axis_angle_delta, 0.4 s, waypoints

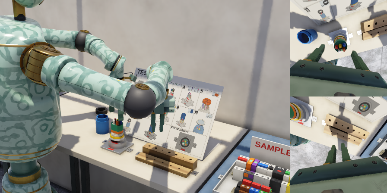R 417 -300 155, -1 1 -100, 86 -50 -1, 17. L 358 -94 147, 0 -1 -100, -12 -99 1, 85. Base. Camera -263 -1272 748, 50 78 -37, 84 -53 2

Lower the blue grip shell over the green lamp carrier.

right position: 0.0 0.1 0.0; rotation: -1.00 0.04 0.01 0.1
left position: 0.6 13.1 -1.5; rotation: 0.04 0.00 1.00 20.2
base: 0.0 0.0 0.0
